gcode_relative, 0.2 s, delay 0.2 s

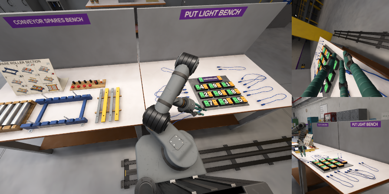R 301 -304 101, -15 -85 -50, -88 35 -33, 29. Base. Head -8 55. Camera 12 158 787, 57 -8 -82, -14 -99 0

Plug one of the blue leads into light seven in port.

G91 G1 X7.7 Y9.1 Z-13.2 A-0.9 B-1.6 C3.6 S28.7
